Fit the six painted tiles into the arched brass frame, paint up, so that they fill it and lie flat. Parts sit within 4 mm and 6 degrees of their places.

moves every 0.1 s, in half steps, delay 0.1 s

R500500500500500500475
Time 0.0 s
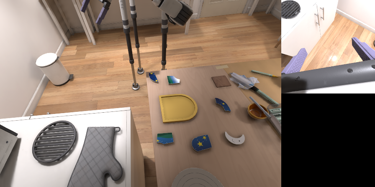C551 R433572427439570462431478569110e541584442

R499498494500494500500
R496496485501486498500
R492496476502474494500
R491498470502466494500
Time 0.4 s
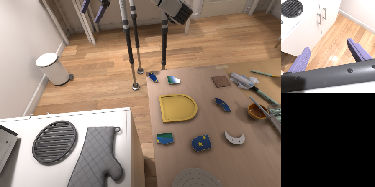C551 R433572425442570458427478564085e540582441

R494500467500462493500
R496500463499460494500
R497504462499460494500
R499508463496460495500e476428481
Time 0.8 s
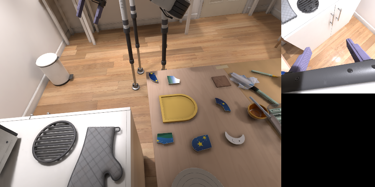C551 R431572418459573445411482542085e534572435

R504516462493460495500e483422489
R511520462490460493500e492412494
R518530459487462494500e489428498
R526538455484464492500e492428502
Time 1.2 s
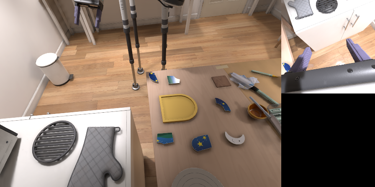C551 R433576411479572433402487517085e530558432

R538550448481468489500e495450504
R549556439479472488500e504474505
R558560428479478488500e516500508
R563558422483482489500e524510511
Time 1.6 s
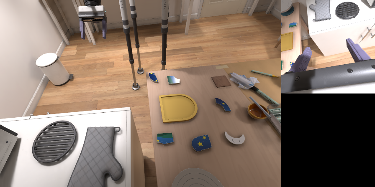C551 R441586399500562422400495496085e529547432

R567554420488488492500
R566548417493494495500
R567546415494498498500
R566544414e549538531
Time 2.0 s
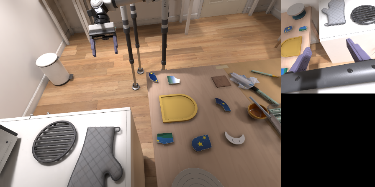C551 R454597383509556418401500489085e536550436

R563544415e547540530
R564542413
R566540414500502500500
R566542414500504500500
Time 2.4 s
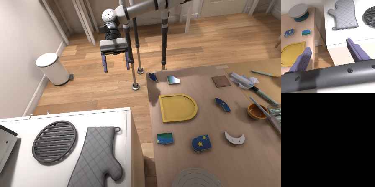C551 R468606366510555417401500489085e545556442

R564540413
R566542414500504500500
R565542416
R565544416502504501500
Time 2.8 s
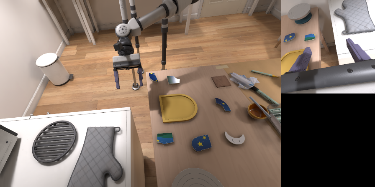C551 R481614349508555417400501491085e549560445

R563546415
R563546415503504502500
R562548416504502501500
R560548415506502502500
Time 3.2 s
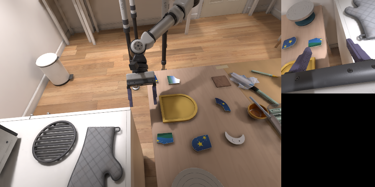C551 R496625330506557418400500493085e548565444

R555552416509502501500
R555554416511502502500
R546548425511500502500
R535538442509500501500
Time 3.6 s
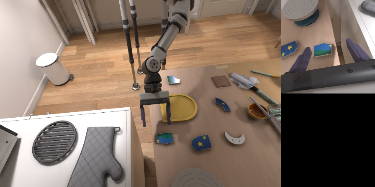C551 R506635315505561421400500494085e541567439

R519522465507500500500
R506510485
hold
R498500499
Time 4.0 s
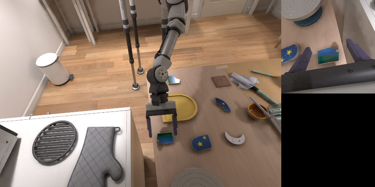C551 R510639309505565424400500493085e534569434

hold
R501502498
R503514495
R510528490
R512540489
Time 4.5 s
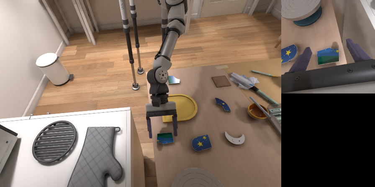C551 R511641309505565424400500493085e533570434

R511540491
R506536495499502502500
R505528496
R501520498
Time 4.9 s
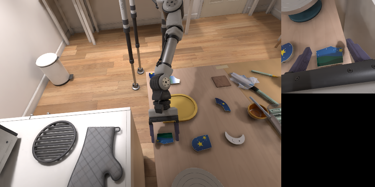C551 R513648307504564424400500494085e530575433

R501510498
R500504500
hold
hold
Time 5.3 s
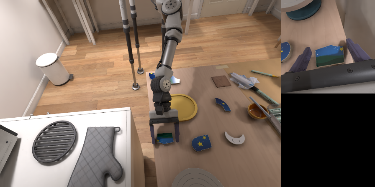C551 R513650307504564423400500494085e529577433

R501500498500498500474
hold
R500500500500500500500
hold
hold
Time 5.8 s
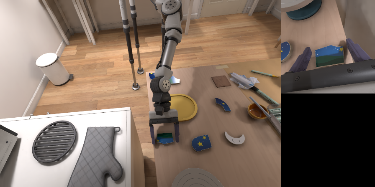C551 R513650307505564423400500494085e528577433

hold
hold
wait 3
R501484506500496500500
R502468511500490500500
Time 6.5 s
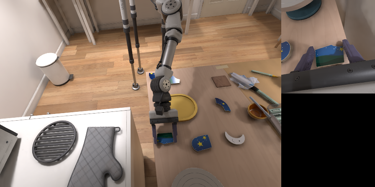C551 R513650307504564423400500494068e528577433

R506456523500480500500
R508458534500470500500
R511466541500462500500e522476507
R511474541500460500500
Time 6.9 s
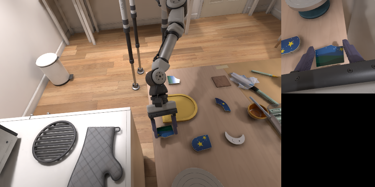C551 R514642313519564426403499475068e535572435

R511482541500460500500
R510484543500460500500
R511488544500460500500
R511490544500460500500
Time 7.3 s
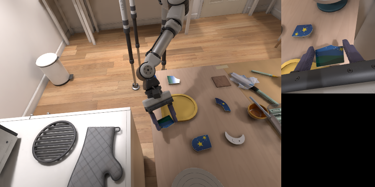C551 R516638321536564432412499453068e535570435

R511494544500460500500
R510496543500460500500
R510498543502460501500
R510500543502462501500
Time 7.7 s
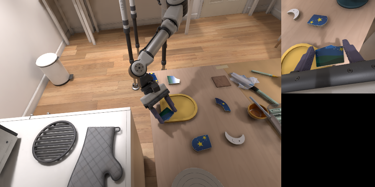C551 R519637330555564446430499428068e533571434

R510502543502462501500e481500489
R510502543500460500500
R510502543500460500500
R512504542501460498500
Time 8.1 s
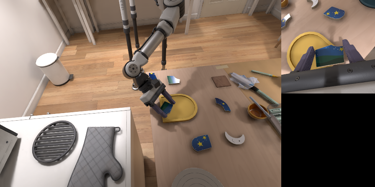C551 R520637338566564460449499414068e530571432

R511504541500460500500
R510506543500460500500
R511508544500462500500
R510510543502462501500
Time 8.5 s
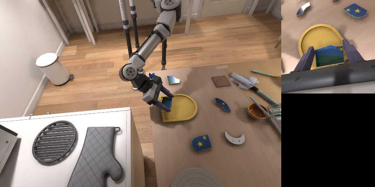C551 R522638347574564480474499403068e526574431

R511514541502462501500
R512518539500462500500
R507522532500472500500
R505522521500482500500
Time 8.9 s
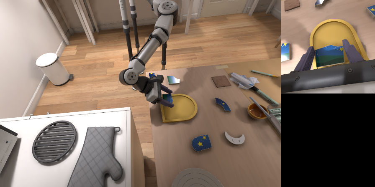C551 R524642355576564501502499400068e522579430

R502514511500490500500
hold
hold
hold
R500504500503500499500
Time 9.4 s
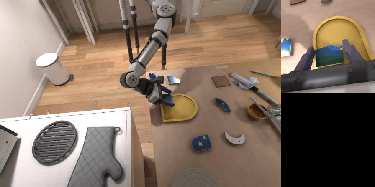C551 R525643357576564504506499400068e522580430

R497508501
R496514502
R497516501
R500516500
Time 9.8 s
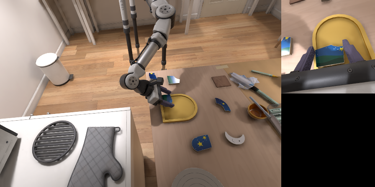C551 R524646357577564505506500400068e520582430

R500514500e496502499
R498512503e497500498
R497510505
hold
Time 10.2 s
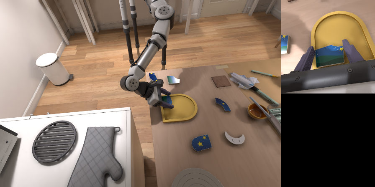C551 R524648357577564505506500400068e519582430

hold
R499504502501498503510
R499504502501498503507
hold
R497504501500500500500
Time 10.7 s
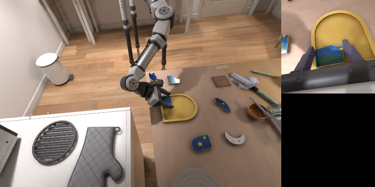C551 R524648357576564505507500400068e519582430

R499502502
hold
hold
hold
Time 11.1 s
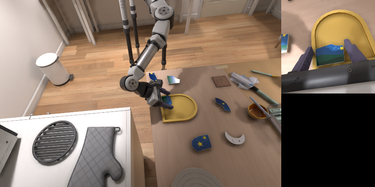C551 R524648358577564505507501400075e519582430

R502486504500504500500
R503472509500510500500
R506462516500522500500
R508466524500532500507
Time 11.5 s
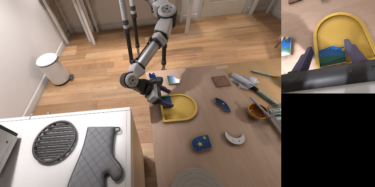C551 R524645359577564502502501400075e523581431

R509472530500538500500
R509480533500538500500
R509484533500538500500e568468539
R509488533500538500500
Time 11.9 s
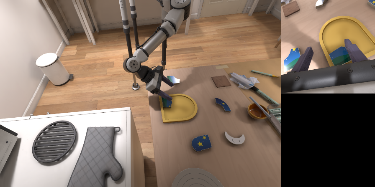C551 R525640365574564482476500403082e538576438

R510490531500538500500
R510494531500538500500
R510496531500538500500
R507496532500538500500
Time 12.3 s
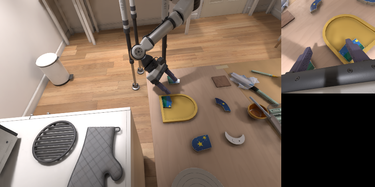C551 R527638372565564460448500415082e554568450

R507496532501538498500
R507498532503538499500
R509500533502538501500
R509502533500540500500
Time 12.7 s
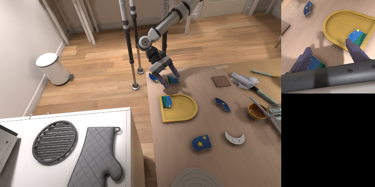C551 R529637377554565446430500429082e561564458

R509502533500540500500
R507504532500538500500
R507504532502538501500
R509506533502540501500
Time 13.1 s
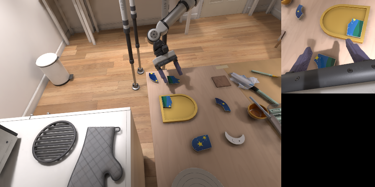C551 R530638384538564434413500450082e569558471

R510508531500540500500
R507510532500538500500
R507516532500538500500
R509518530502536501500
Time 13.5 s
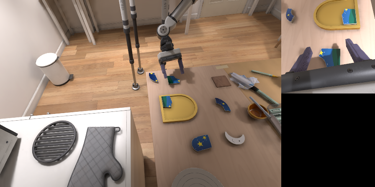C551 R532639391516565425402500479082e575551488

R508522524502528501500
R504522515500520500500
R503516507
hold
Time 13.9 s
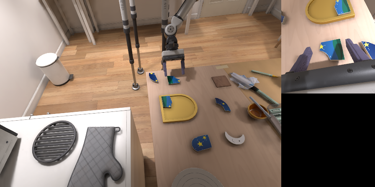C551 R533643394505565424400500494082e576551495

hold
hold
R498510492
R497520486
R497526483
